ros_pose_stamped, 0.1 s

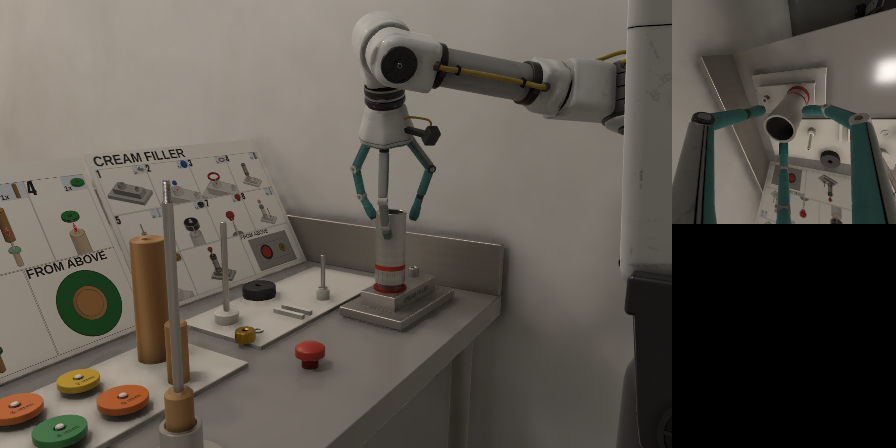R 482 -456 164, 12 -33 -94, 62 76 -19, 64, tips 0 -39 199, 33 19 199, -33 18 199. Base. Camera 1 391 371, 56 -80 -22, -82 -57 0
pose: {position: {x: 0.4819, y: -0.4558, z: 0.1642}, orientation: {x: 0.318, y: 0.931, z: -0.140, w: 0.112}}
gripper: {position: 0.0639}
thumb: {thumb_x: 0.0000, thumb_y: -0.0388, thumb_z: 0.1994}
index: {index_x: 0.0329, index_y: 0.0194, index_z: 0.1990}
middle: {middle_x: -0.0332, middle_y: 0.0185, middle_z: 0.1990}
base: {forward: 0.0000, left: 0.0000, turn_left: 0.000}

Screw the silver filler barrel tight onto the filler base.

pose: {position: {x: 0.4826, y: -0.4562, z: 0.1608}, orientation: {x: 0.227, y: 0.960, z: -0.138, w: 0.087}}
gripper: {position: 0.0641}
thumb: {thumb_x: 0.0000, thumb_y: -0.0386, thumb_z: 0.1998}
index: {index_x: 0.0325, index_y: 0.0194, index_z: 0.1990}
middle: {middle_x: -0.0335, middle_y: 0.0188, middle_z: 0.1990}
base: {forward: -0.0001, left: 0.0000, turn_left: 0.000}
